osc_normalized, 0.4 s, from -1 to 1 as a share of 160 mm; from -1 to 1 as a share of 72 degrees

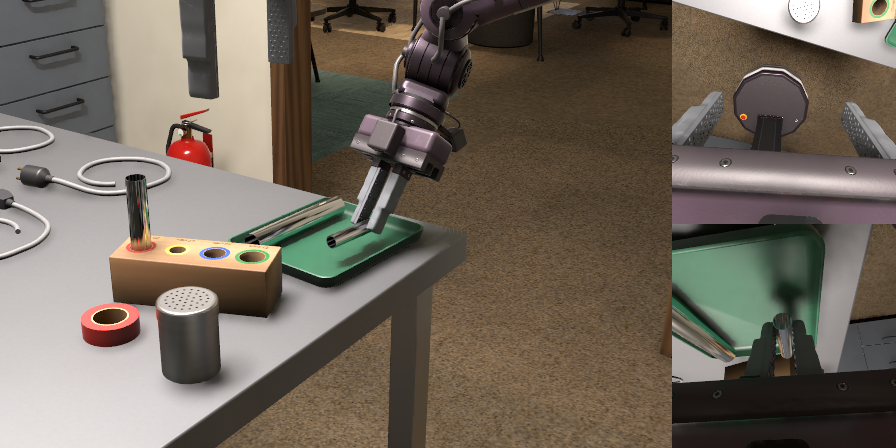R 546 -395 42, 20 55 -81, -95 33 -1, 15. L 511 -48 311, 0 0 -100, 0 -100 0, 110. Camera 154 575 482, 38 -84 -39, -91 -41 0

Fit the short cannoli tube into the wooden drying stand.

[0.208, 0.275, 0.344, -0.247, -0.129, 0.249, 1.00, 0.000, 0.004, 0.000, 0.000, 0.000, 0.000, -1.00]
